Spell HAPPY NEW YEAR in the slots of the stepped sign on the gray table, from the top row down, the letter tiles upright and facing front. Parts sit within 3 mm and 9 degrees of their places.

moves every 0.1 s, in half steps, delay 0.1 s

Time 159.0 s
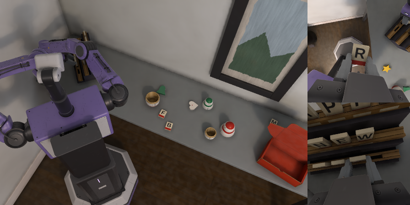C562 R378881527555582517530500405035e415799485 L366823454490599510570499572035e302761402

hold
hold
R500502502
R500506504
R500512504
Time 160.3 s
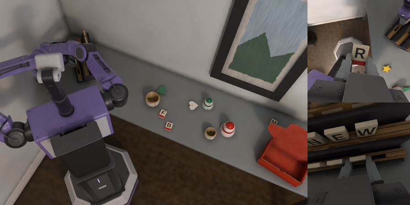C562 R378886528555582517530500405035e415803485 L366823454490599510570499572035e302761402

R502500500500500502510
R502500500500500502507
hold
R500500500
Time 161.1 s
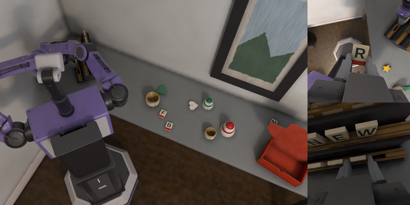C562 R377885528554582517530500405042e415802485 L367823454490599512572498569035e302762402

R507434493489490515500 L546526536520538502500e506522544
R521422488482484522500 L557532545522542502500e513526555
R538418482477480528510 L563536550524542502500e518526559
R552420477475476533500 L567538554524542502500e522528560
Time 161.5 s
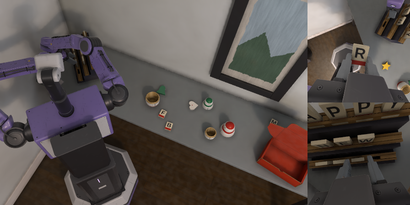C562 R379874526546588515536497407045e422793487 L374828461493597525585493552035e303764408

R562426472475476535500 L567538554524542502500e524532560
R567430469475476535500 L567538554524542502500e524536558
R571436469475476533500 L565538554524542502500
R573438469475476533500 L565540554522542500500
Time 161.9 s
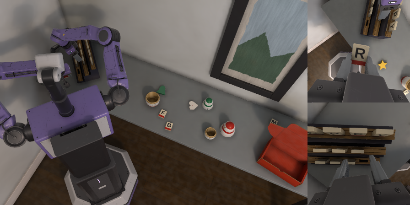C562 R389862522526596507550493414052e446780491 L385834470499592538595489529035e307769418

R575442469475476533500 L566538556522542502500e523544552
R579446466473476533500 L566538556522542502500e521552552
R581450466473476533500 L566538556524542502500
R583454466473476533500 L565540554524542502500
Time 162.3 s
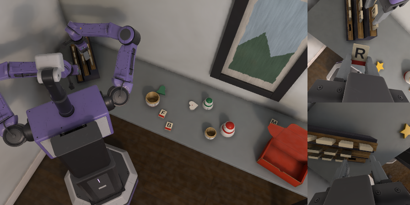C562 R400853518509600497562492422052e471778490 L394840478507588548599488507035e312776427

R583456466475476533500 L565540554524542502500
R585458464475476533500 L565538554524542502500e520562540
R581466462475476533500 L565538554524542502500
R575478463475476531500 L564538556524542502500
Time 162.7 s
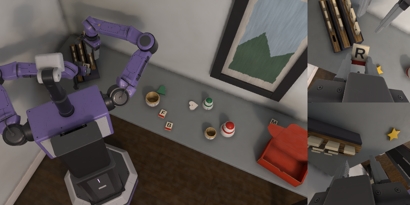C562 R416845511489598482574496433052e493783483 L407847488520580556597490479035e316785435

R557492466478480524500 L559538553524542502500
R536504474485486515500 L555534549524542502500e514560523
R515512485491492509500 L544528540522540500500
L531520529518534500500
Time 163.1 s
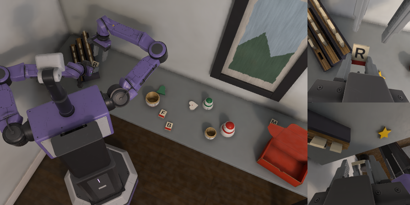C562 R425843506478593470581500442052e506791477 L417853497534573560589496455035e319795440

L518512518512524501500
hold
hold
hold
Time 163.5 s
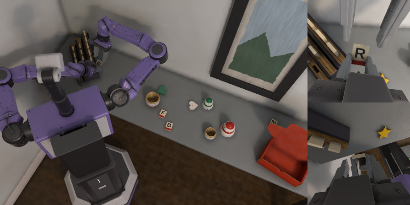C562 R425844506477592468582500443052e507793477 L420855500541569560582500443035e320800441

hold
R500500500
hold
hold
L500500498
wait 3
R498512496
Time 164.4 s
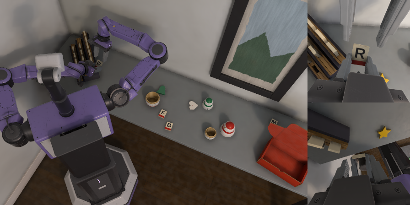C562 R425844506477592468582500443052e507793477 L420855500541569560582500443035e320801441

R493524493498498500500
R491534489
R491534487
R493528491
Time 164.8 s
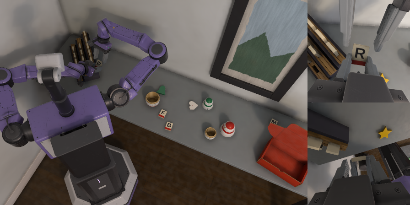C562 R424848504478592467583500444052e507793477 L420855500541569560582500443035e320801441

R495520492
hold
hold
hold
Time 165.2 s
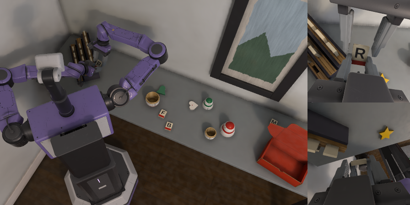C562 R423851503478592467583500444052e507794478 L420855500541569560582500443035e320801441

R500500500500500500460
R500500500500500500460
R500500500500500500460
R500500500500500500490
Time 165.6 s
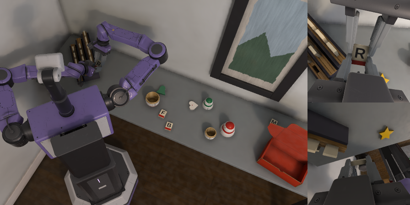C562 R423851503478592467583500444035e507794478 L420855500541569560582500443035e320801441

R500500500500500500490 L500500498500500500515
R500500500500500500490
hold
hold
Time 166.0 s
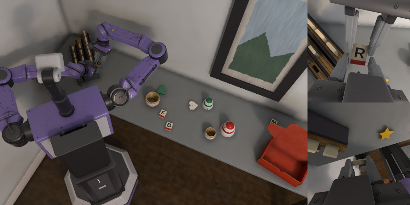C562 R423851503478592467583500444035e507794478 L420855499541569560582500443050e320800441

R500498500
R502490502 L495494494
R505476506 L491486489
R503452512505506493500 L479474474496494500500
R495432515511514485500 L466462461490488501500
R465426507518520476500 L452456444482478502500e471452475
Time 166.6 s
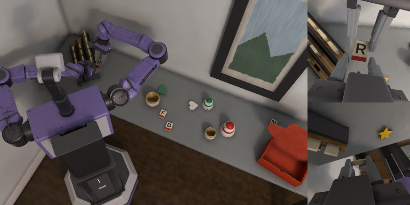C562 R424848504478592467582500443035e507793477 L419854498541569560583500444050e318799440

R429436495521524470500 L438454436474472500500
R398464486525528467500 L431458430470466503500
R382496483525528467500 L425458429468464503500
R378526489525530467500 L425460429468464503500e469438453
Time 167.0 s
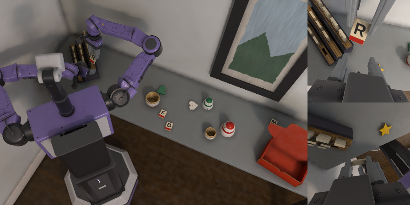C562 R415837505490598480574494433035e496782480 L410846488532576556590494456050e313790435

R383548499525528469500 L425460429468464503500e465446449
R390566510525530469500 L425462429468464503500e467450445
R399580520525528469500 L425462429468464503500e468450441
R414592530525528467500 L425464427468464503500e468454439
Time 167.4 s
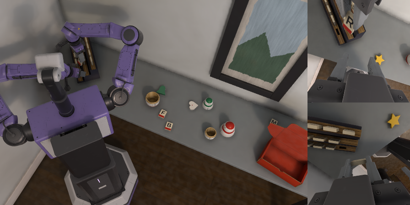C562 R395843504507600495560492420035e471772486 L398840476520586547597489477050e307780427

R431602539525528467500 L425464427466464503500e468458437
R452610543527528467500 L425464427466464503500e468464435
R472616543527528469500 L425464429466464503500e469468433
R493612537525526471500 L429466434468464503500e476472438
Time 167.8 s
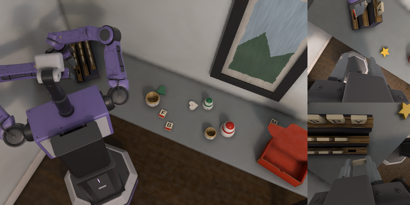C562 R383859509527596506544493410035e444776489 L385834464511593534599489500050e301773416

R509600529522522476500 L438470442468464503500e483476447
R516576519514516483500 L454478456472468505500e492480463
R515554513 L469486469476474504500
R511528505 L484492483
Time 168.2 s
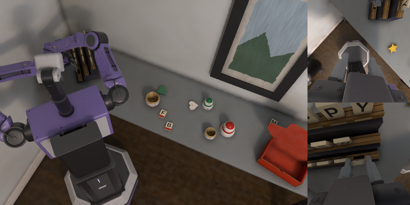C562 R382876514542590513531499405035e430786489 L374829454504598519597492521050e297769406

L493496493492492501500
hold
hold
R500500500
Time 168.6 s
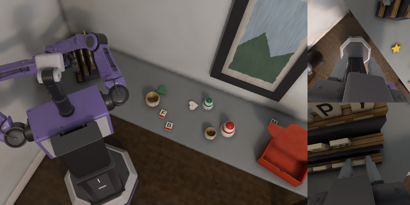C562 R383880515543589513529500404035e429788489 L372828452502599513596494529050e298768405

hold
R500502502
R500504502
R500510502500500498500
R500514502
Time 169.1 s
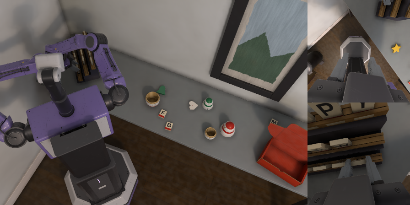C562 R383880515543589513529500404035e429788489 L372828452502599513596494529050e298768405

R500518500
R500520500
R500518500
R500516500
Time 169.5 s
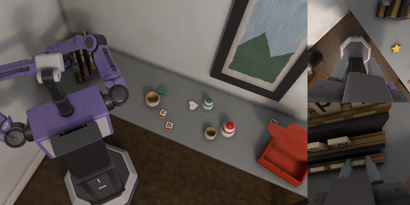C562 R383882515544589513529499404035e428790489 L372828452502599513596494529050e298768405

hold
R500506500
hold
R500502500
hold
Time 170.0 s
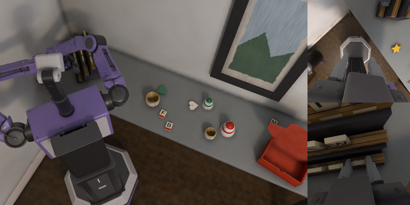C562 R383885515544589513529500404035e428791490 L372828452502599513596494529050e298768405

hold
R500502500500500500510
R500502500500500500507
hold
hold
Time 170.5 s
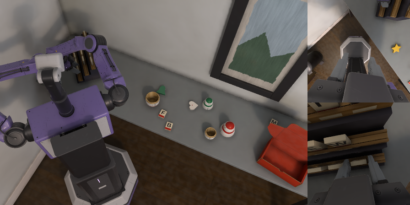C562 R383885515544589513529500404045e428791490 L372828452502599513596494529050e298768405

R500494498 L500498500500500500540
R498484498 L500498500500500500540
R498462500 L500500500500500500523
R496436502 L500500500
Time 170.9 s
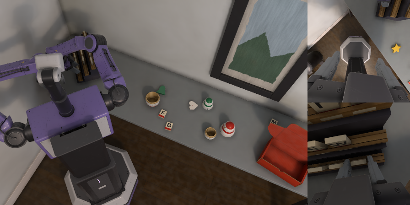C562 R383884515544589513529500404042e428791490 L372827452502599513596494529090e298768405

R499410506
R501390512
R506384518500500500540
R508388521500500500540
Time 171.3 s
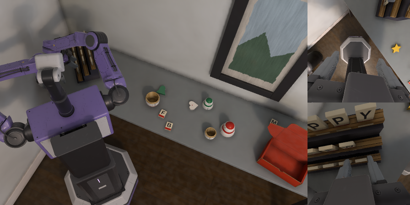C562 R383869517544589514530500404042e430784488 L372828452502599513596494529094e298768405

R508408519500502500540
R505432516500502500513
R503460510
hold
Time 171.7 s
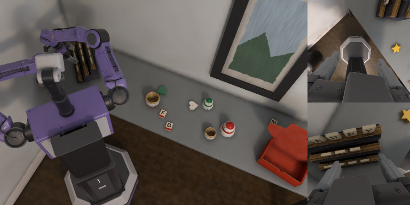C562 R384854520544589513529500404094e433776485 L372828452502599513596494529094e298768405

hold
R500498500
hold
hold
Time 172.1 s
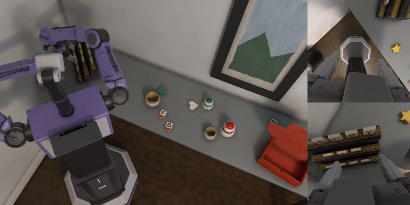C562 R384853520544589513529500404094e433775484 L372828452502599513596494529094e298768405

hold
hold
hold
hold
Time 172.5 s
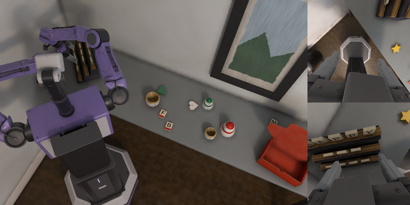C562 R384852520544589513529500404094e433775484 L372828452502599513596494529094e298768405

hold
hold
hold
hold
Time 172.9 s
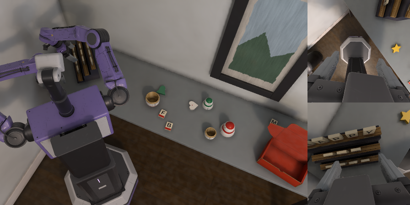C562 R384852520544589513529500404094e433775484 L372828452502599513596494529094e298768405

done
